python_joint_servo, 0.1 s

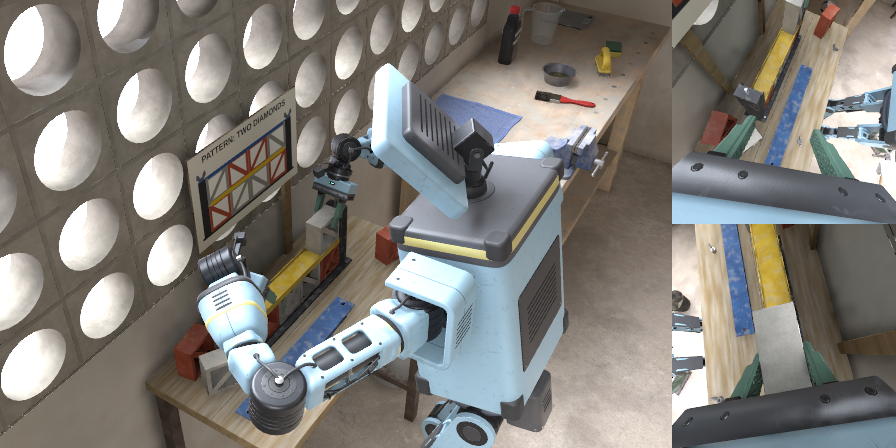R joints 80 44 -68 95 -85 75 -45, 498 -160 187, 0 50 -87, 100 0 0, 50. L joints 101 77 -79 116 -63 72 -43, 402 282 313, 9 -56 -82, -99 -16 0, 76. Torso joints 494. Base. Camera -373 1205 1453, 41 -67 -62, -85 -53 1
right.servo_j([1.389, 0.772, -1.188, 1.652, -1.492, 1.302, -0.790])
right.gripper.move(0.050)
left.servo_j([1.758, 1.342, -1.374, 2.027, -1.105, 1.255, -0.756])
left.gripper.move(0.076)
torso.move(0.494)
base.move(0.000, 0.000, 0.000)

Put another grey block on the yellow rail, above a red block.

right.servo_j([1.389, 0.772, -1.188, 1.650, -1.492, 1.302, -0.791])
right.gripper.move(0.068)
